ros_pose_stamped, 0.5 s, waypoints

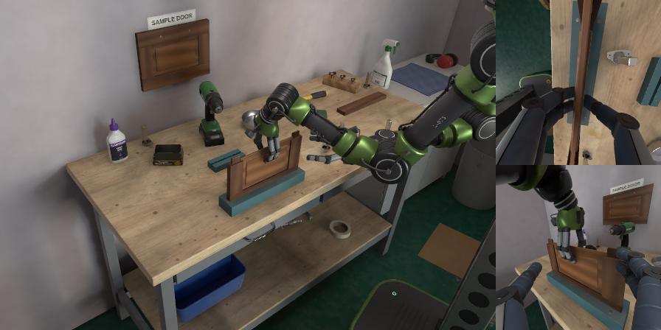R 484 235 1104, 90 44 0, 44 -90 0, 110, tips 0 -64 146, 12 63 146, -12 63 146. L 603 315 1054, -8 0 -100, 96 -26 -7, 5, tips 0 13 145, 12 -10 146, -12 -10 147. Base. Camera -10 1286 1859, 46 -66 -59, -80 -60 4
right_pose: {position: {x: 0.4836, y: 0.2355, z: 1.1041}, orientation: {x: -0.689, y: -0.159, z: -0.690, w: 0.157}}
right_gripper: {position: 0.1102}
right_thumb: {thumb_x: 0.0000, thumb_y: -0.0641, thumb_z: 0.1456}
right_index: {index_x: 0.0115, index_y: 0.0632, index_z: 0.1463}
right_middle: {middle_x: -0.0115, middle_y: 0.0632, middle_z: 0.1463}
left_pose: {position: {x: 0.6034, y: 0.3145, z: 1.0541}, orientation: {x: -0.793, y: -0.608, z: 0.031, w: 0.024}}
left_gripper: {position: 0.0052}
left_thumb: {thumb_x: 0.0000, thumb_y: 0.0125, thumb_z: 0.1447}
left_index: {index_x: 0.0115, index_y: -0.0099, index_z: 0.1460}
left_middle: {middle_x: -0.0115, middle_y: -0.0096, middle_z: 0.1471}
base: {forward: 0.0000, left: 0.0000, turn_left: 0.000}

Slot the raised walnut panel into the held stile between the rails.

right_pose: {position: {x: 0.5286, y: 0.1363, z: 1.0795}, orientation: {x: -0.767, y: -0.111, z: -0.611, w: 0.160}}
right_gripper: {position: 0.0695}
right_thumb: {thumb_x: 0.0000, thumb_y: -0.0379, thumb_z: 0.1457}
right_index: {index_x: 0.0115, index_y: 0.0391, index_z: 0.1473}
right_middle: {middle_x: -0.0115, middle_y: 0.0391, middle_z: 0.1473}
left_pose: {position: {x: 0.6029, y: 0.3146, z: 1.0664}, orientation: {x: -0.793, y: -0.607, z: 0.031, w: 0.024}}
left_gripper: {position: 0.0138}
left_thumb: {thumb_x: 0.0000, thumb_y: 0.0178, thumb_z: 0.1445}
left_index: {index_x: 0.0115, index_y: -0.0144, index_z: 0.1457}
left_middle: {middle_x: -0.0115, middle_y: -0.0142, middle_z: 0.1468}
